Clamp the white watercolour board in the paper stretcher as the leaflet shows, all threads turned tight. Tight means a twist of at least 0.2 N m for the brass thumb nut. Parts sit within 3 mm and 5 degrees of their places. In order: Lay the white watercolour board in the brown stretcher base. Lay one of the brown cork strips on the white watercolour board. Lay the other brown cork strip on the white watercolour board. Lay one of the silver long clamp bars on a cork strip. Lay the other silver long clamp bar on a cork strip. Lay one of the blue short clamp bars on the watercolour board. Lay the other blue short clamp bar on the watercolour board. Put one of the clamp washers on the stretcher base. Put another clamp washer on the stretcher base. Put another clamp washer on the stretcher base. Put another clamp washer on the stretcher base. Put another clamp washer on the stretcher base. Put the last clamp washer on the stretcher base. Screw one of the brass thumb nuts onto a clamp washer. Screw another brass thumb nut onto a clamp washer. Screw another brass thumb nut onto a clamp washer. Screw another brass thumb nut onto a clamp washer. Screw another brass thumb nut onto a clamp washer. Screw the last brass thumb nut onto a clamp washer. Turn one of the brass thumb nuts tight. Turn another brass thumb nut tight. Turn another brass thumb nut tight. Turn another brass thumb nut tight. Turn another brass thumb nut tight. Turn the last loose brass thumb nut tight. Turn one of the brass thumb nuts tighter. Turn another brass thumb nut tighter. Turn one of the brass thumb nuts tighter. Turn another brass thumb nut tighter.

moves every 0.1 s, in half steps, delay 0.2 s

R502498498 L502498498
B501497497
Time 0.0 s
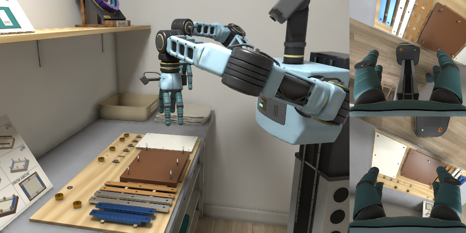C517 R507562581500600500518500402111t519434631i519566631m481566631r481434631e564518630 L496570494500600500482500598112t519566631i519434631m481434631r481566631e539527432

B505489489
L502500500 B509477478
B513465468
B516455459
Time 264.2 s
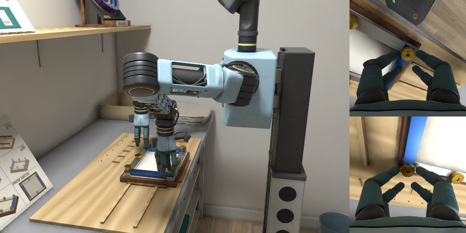C517 R464626581499600500510500400031t519476631i519524631m481516629r481484629e521571632 L491627515501600499537499407031t519524631i519476631m481481630r481519630e479532451

R519500485500362500500t500499500m500504501r500497501 L520500491500360500500e505516482
R520500489500362500500 L522500495500360500500e503518486
R522498493500362500500 L524500499500360500500r500501500
R522498497500362500500r500499500 L524500503500362500500
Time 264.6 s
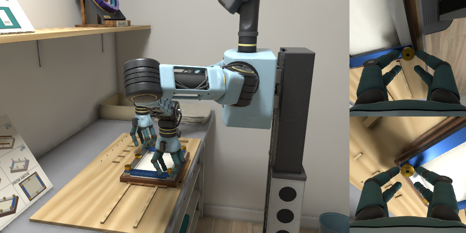C517 R466626578500600500580500440032t519476631i519524631m481522631r481478631e520568633 L494626513501600500594499465032t519524631i519476631m481477631r481523631e481535447

R524500501500362500500 L524500507500362500500
R522500507500362500500 L520498511500362502500
R520498511500362500500 L517500515500360502500e494522510
R517498515500362498500 L513500519500360500500
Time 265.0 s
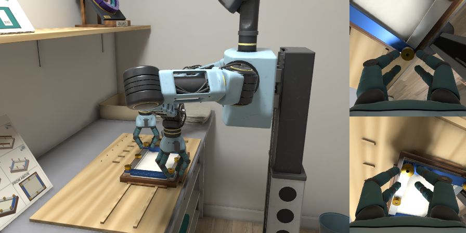C517 R470626577500600500598500520032t519476631i519524631m481523631r481477631e520565634 L498626513501600500588499547032t519524631i519476631m481477631r481523631e481540445

R515498517500362498500 L509500520500360500500
R511500520500362500500 L505500522500360500500
R507500520500362500500 L501500520500362500500e496526512
R503498522500362500500 L497500520500362500500
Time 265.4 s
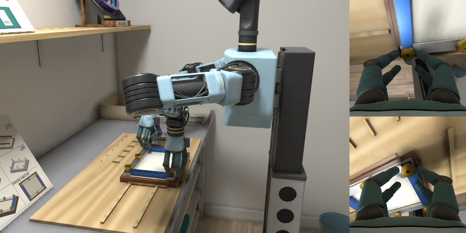C517 R473626579501600500551499586032t519476631i519524631m481523631r481477631e522562637 L500626516500600500523500597032t519524631i519476631m481477631r481523631e480544447

R499498520500362500500 L491498520500362500500
R493498518500362500500 L487498518500360500500
R489500518500362500500 L485500513500360502500
R485500513500362500500e494480500 L484500507500360502500e504520498
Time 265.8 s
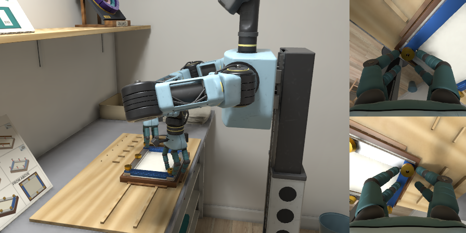C517 R473626583500600500470500595032t519476631i519524631m481523631r481477631e523560639 L499626519500600500443500582032t519524631i519476631m481477631r481523631e479549449

R484498511500362500500 L480500503500362500500e504514494
R482498505500362500500 L480500499500362500500
R480498503500362500500 L480500495500362500500
R480498497500360500500 L482498491500360500500
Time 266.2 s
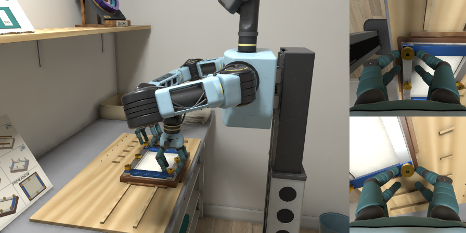C517 R471627586500600500409500541032t519476631i519524631m481523631r481477631e523557640 L496626521500600500401500511032t519524631i519476631m481477631r481523631e480553449

R482498493500368500500t500505500i500494500m500495500r500505500 L484498487500368500500t500494500i500506500m500505500r500495500
R490498494500410500500 L490500490500410500500
R496500498500460500500t500505500i500494500m500495500r500505500 L496500494500460502500t500494500m500505500r500495500
R502500500500494500500t500502500i500496499m500496499r500503499 L502500500500494502500t500497499i500505499m500504499r500496499
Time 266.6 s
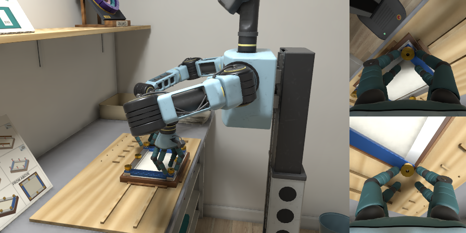C517 R467626586500600500408500460030t519477631i519523631m481523631r481477631e521556638 L492626520500600500425500434030t519523631i519477631m481478631r481523631e482557446

R504500502500514500500t500508497i500487495m500487495r500512495 L504500502500514502500t500494498i500512496m500510497r500490497e496492506
R510500502500554500500t500513494i500478490m500480491r500520491 L508500506500554500500t500491496i500516494m500514495r500486495
R518500505500598500500i500479491r500517493 L514500509500596500500t500492497i500513495m500510496r500491496
R522498503500630500500t500513496m500490496 L520498509500626500500i500512496m500505499r500496499
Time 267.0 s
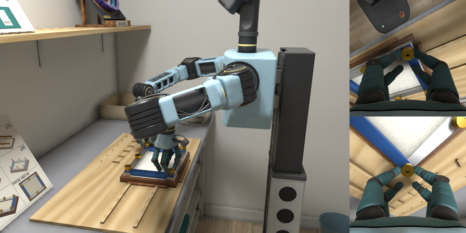C517 R466626585500600500416500446022t519481631i519519631m481516630r481484630e520555638 L492626520500600500437500423021t519519631i519481631m481484630r481516630e482557446

R524498501502640500500t500512496i500481492m500494498r500506498 L524498507500638500500t500494499i500510497m500499501r500502501e489480520
R524498495502642500500t500511497i500481493r500505499 L524498503500640500500t500495499i500509498m500497502r500503502e489474516
R522498491500644500500i500483494m500496499r500504499 L524500497500640500500t500495499i500507498m500495502r500504502
R521498485500644502500t500510497i500484494m500497499r500503499 L522500493500640500500t500496499i500506499m500495502r500505502
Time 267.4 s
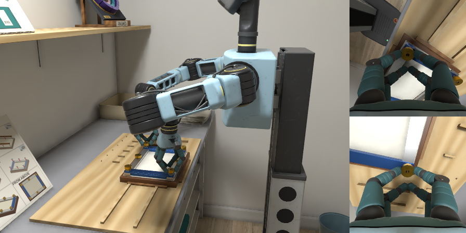C517 R469627586500600500401500510020t519482630i519518631m481506627r481494626e522557639 L494627521500600500403500477020t519518631i519482631m481493628r481508628e480555448

R517498483500644502500t500508498i500486495m500499500r500501500 L520500489500640500500t500497499i500505498m500495501r500505501
R513498478500644500500t500507498i500488496m500501500r500499500 L519498485500640500500i500504499m500496501r500504501e498472500
R507498478500644500500t500506499i500490497m500502501r500498501e492512490 L515500481500638500500t499498500i500504499m500496501r500503501
R503498476500644500500t500505499i500492498m500503501r500497501e490510488 L511500478500640500500
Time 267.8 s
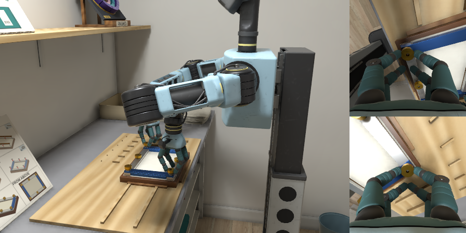C517 R473627584500600501444499583020t519482630i519518631m481506627r481493627e523559640 L498626521500600500419500559021t519518631i519481631m481488630r481513630e479551449

R499498478500644500500m500503501r500497501 L507500478500640500500t500497499i500505499m500500499r500499500
R493500478500644500500t500504499i500493498m500504501r500496501 L503500478500640500500m500501500r500500499
R489500482500644500500i500494498r500496501 L497500478500640500500t500497499i500504499m500499500r500501500
R485500483500644500500m500503501r500497501 L493500480500640500500m500499500r500501500
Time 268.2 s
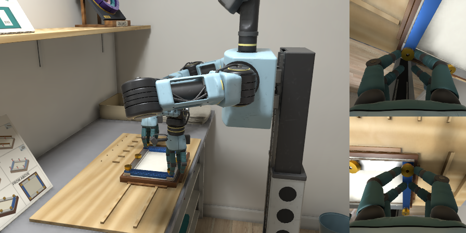C517 R473626580501600500527500596021t519481631i519519631m481509628r481491628e522561638 L500627517500600501490499600022t519519632i519481631m481485630r481515630e479546448

R482500487500642500500i500493498m500501501r500499501 L489500482500640500500t500496499i500506498m500502500r500499500e506472490
R480500493500642500500t500505498i500491497m500499500r500501500 L485500485500640500500t500495498i500507497m500503499r500497499e504470494
R480500497500642502500i500490497m500498499r500502499 L482500489500640500500i500508497m500504499e502468502
R480498503502644500500i500491497 L480498493500640500500i500507498m500502499e502474504
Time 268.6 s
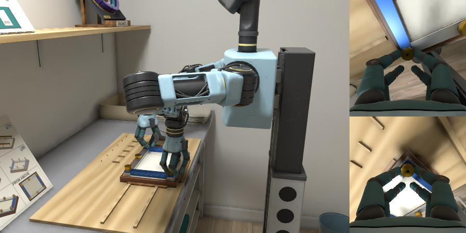C517 R471627577501600499591499541022t518481631i519519631m481512629r481487629e520565635 L499627514500600501568499573021t519519631i519481631m481485630r481516630e480542446

R482500507502644500500i500490497 L480500497500640500500i500508498r500498500e500478508
R484500511500644500500t500506498i500488496m500497499r500503499 L480498503500640502500t500494498i500509497m500503499r500497499e498478512
R485498515500644502500t500507498i500487496m500497499r500504499 L482498507500640502500t500493498i500510497m500503499r500497499e495480522
R489498518500644502500i500487495m500496499 L484498511500640500500e493480524
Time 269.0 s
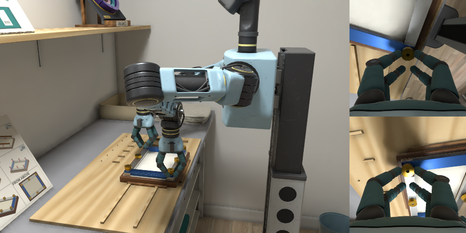C517 R467627577501600500590499457021t518481631i519519631m481511628r481489628e520568633 L495627512501600500600499497021t519518631i519481631m481488629r481513629e481537446

R493498520500642500500m500498499 L485498515500640500500e493482526
R499500522500642500500i500488496r500501500 L489500518500640500500t499495498i500509497m500499500r500501500e491480528
R503498522500636500500t500506499i499490497m500501501r500499501 L493500520500632500500t499495499i500508498
R503498516500596500500i499491497m500502501r500498501 L497498514500592500500i500507498m500498501r500502501
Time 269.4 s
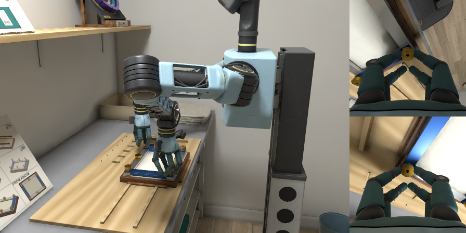C517 R464627580500600499525499403020t518481631i519518631m481507628r481492628e521570632 L492627514501600500564499423020t519518631i519481631m481490628r481510628e480533449

Rt500505499m500503501r500497501 L500498506500548500500t500495499i500508498
R502500502500514500500t500504499i499493498m500504501r500496501
Rt500502499i499494498m500505501r500495501 Li500507498
Ri499495498m500504501r500495501 L502500500t500496499i500506498m500498500r500502500
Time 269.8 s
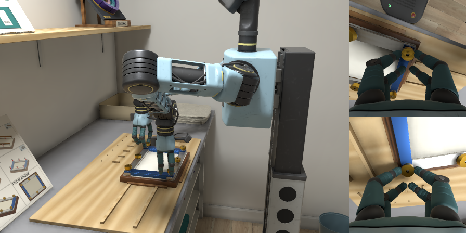C517 R464627583500600499463499407021t518482631i519519631m481509628r481491628e523572633 L491627516501600500508500400021t518518631i519481631m481489629r481512629e479531453

Rt500502500i499496499r500498501 Lt500498500i500504499
R502498498500496500500t500501500i500499500m500499500r500501500 L502500500500496500500t500499500i500502500m500499500r500501500
R502498498500494500500t500499500i500501500 L502500498500494500500t500501500i500499500
R502500498500492500500t500497500i500503500m500501500r500499500 L502500498500492500500t500503500i500497500m500498500r500502500
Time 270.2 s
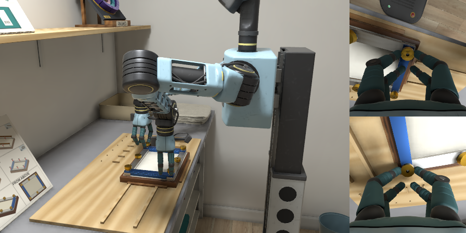C517 R464627583500600499462499407022t518481631i519519631m481513629r481486630e523572633 L491627516500600500506500400021t519518631i519481631m481487629r481513629e479531453

R500500496500484500500t500495500i500505500m500504500r500496500 L502500496500484502500t500505499i500495499m500496500r500504500
R500500490500448500500t500496500 L504498492500446502500t500505500i500495500m500492501r500508501
R501498484500406502500t500498500i500502500m500507501r500493501 L507498486500406500500t500502500i500498500m500492502
R503498480500374502500m500507502r500494501 L511498482500374500500m500493501r500506501
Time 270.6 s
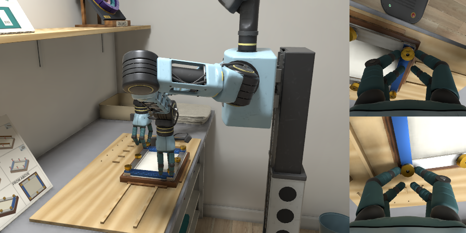C517 R464627583500600499467499406028t518478631i519522632m481514629r481486630e523572633 L491627516500600500511500401027t519522631i519478631m481486629r481515629e479531453

R505498478500364500500r500494501 L515500483500364500500m500496501r500504501e507516474
R511498480502362500500m500504501 L519500485500362500500e507516478
R515498483500362500500 L520500489500362500500e507520484
R519498487500360500500m500502500 L522500493500360500500m500499500e505522486
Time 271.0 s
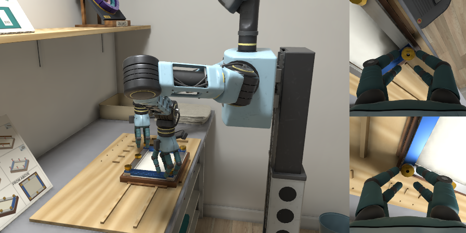C517 R464627580500600499531499405032t518476631i519524632m481521631r481479630e521570632 L492627514500600500569500428031t519524631i519476631m481478631r481522630e480534449

R520498489500360500500r500499500 L524500497500360500500e502524490
R522498495500362500500 L524498503500360500500e500526496
R524500497500362500500 L524498507500362500500e498524502
R524500503500362500500 L520498513500362500500
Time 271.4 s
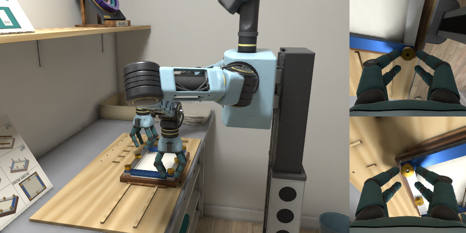C517 R467627577500600500592500460032t518476631i519524632m481523631r481477631e520568633 L496627512501600500600499504031t519524631i519476631m481477631r481523631e481537446

R522500507500360500500 L517500515500362500500
R520498511500360500500 L513500519500360500500
R520500513500360500500 L511500518500360500500
R515498517500362500500 L505500520500360502500e493524514
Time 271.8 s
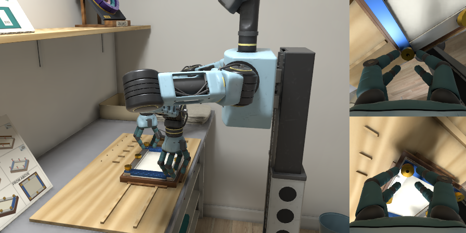C517 R471627577500600500591500542032t518476631i519524632m481523631r481477631e521565635 L499627514501600500563499577031t519524631i519476631m481477631r481523631e480542446

R511500520500362500500 L501500522500362502500e493522516
R505498522500362500500 L495500522500362500500e495522514
R501498522500362500500 L493500520500362500500e498526510
R497498520500360498500 L489500516500360500500e500526504
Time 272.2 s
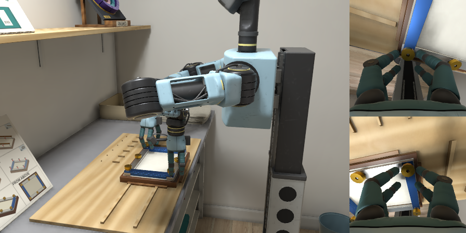C517 R473627580500600500529500596032t518476631i519524632m481523631r481477631e522562638 L500627517500600500484500599031t519524631i519476631m481476631r481523631e479547448

R493498518500360500500 L486498511500360500500e502522502
R489500518500360500500 L484500509500360500500
R485500513500362500500 L480500505500360500500
R482500509500362500500 L480500501500362500500
